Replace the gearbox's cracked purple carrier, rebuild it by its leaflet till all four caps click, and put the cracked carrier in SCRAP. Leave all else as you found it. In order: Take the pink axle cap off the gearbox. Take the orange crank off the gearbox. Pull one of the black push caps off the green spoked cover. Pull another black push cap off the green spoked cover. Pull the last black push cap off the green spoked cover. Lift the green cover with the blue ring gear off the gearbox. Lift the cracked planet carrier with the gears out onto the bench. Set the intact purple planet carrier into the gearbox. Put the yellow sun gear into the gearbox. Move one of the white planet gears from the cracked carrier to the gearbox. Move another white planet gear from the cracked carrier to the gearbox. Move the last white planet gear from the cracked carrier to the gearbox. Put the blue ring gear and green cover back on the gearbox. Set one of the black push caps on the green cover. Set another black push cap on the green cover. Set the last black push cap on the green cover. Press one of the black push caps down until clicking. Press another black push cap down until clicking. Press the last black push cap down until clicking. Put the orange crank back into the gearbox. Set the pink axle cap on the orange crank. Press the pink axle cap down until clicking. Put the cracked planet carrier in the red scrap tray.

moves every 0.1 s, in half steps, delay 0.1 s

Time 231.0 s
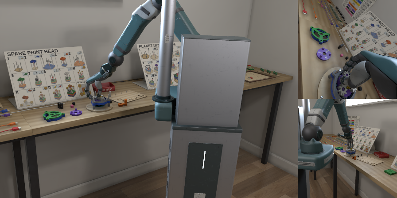C519 R434626604500600500407500536024t515527624i523563624m507569625e514505578

R500486500t500492500i500509501m500507500
R500470500t500480500i500522501m500519500
R501448498t500480500i500521501
R504436501i500515500
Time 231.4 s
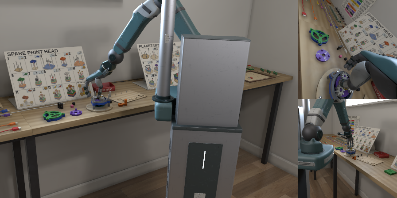C519 R434620604500600500407500536055t515512624i524581625m507584625e518502576

R522450507500504500500t501494500
R540476514498506499500
R540498514498506499500
R527508511500504500500
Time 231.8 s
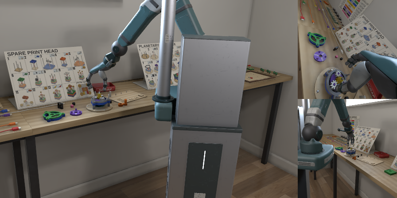C519 R440613606500600500408500539066t515506624i524587625m507587625e525498575

R513508506
R506504502
hold
hold
